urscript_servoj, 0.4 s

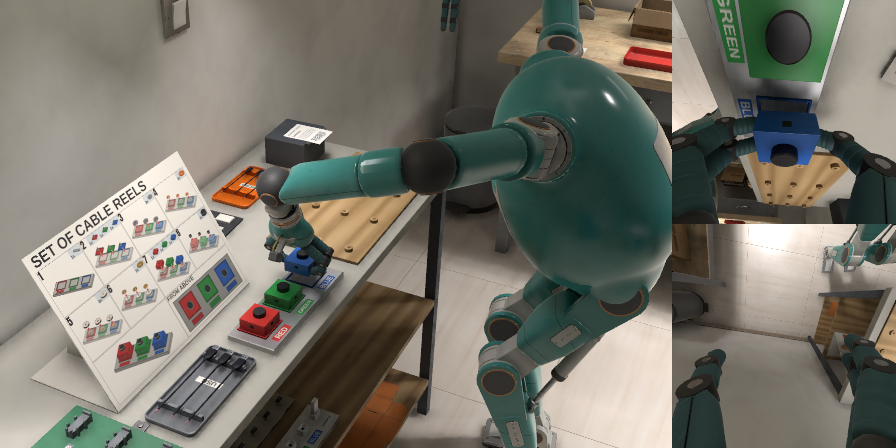R joints -61 99 115 97 110 -115 -75, 334 -508 275, 0 0 -100, 0 100 0, 126, tips 0 -75 146, 12 74 147, -12 74 147. L joints 128 93 -118 89 -49 71 -5, 489 388 45, -10 -34 -94, 98 -21 -3, 49, tips 0 35 134, 12 -31 133, -12 -31 133. Torso joints 375. Base. Camera 58 1808 1058, 21 -82 -53, -97 -25 0
servoj([-1.0610, 1.7211, 2.0095, 1.6943, 1.9216, -2.0074, -1.3162]) # right
rq_move(0) # right
set_thumb([0.000, -0.075, 0.146]) # right
set_index([0.012, 0.074, 0.147]) # right
set_middle([-0.012, 0.074, 0.147]) # right
servoj([2.2308, 1.6211, -2.0651, 1.5499, -0.8603, 1.2359, -0.0852]) # left
rq_move(156) # left
set_thumb([0.000, 0.035, 0.134]) # left
set_index([0.012, -0.031, 0.133]) # left
set_middle([-0.012, -0.031, 0.133]) # left
set_torso([0.375])
set_base([0.000, 0.000, 0.0000])

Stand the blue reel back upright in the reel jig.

servoj([-1.0613, 1.7213, 2.0089, 1.6936, 1.9213, -2.0070, -1.3171]) # right
servoj([2.2036, 1.6286, -2.0665, 1.5787, -0.8706, 1.1877, -0.0980]) # left
rq_move(185) # left
set_thumb([0.000, 0.025, 0.132]) # left
set_index([0.012, -0.024, 0.131]) # left
set_middle([-0.012, -0.025, 0.132]) # left
set_base([0.000, 0.000, -0.0001])
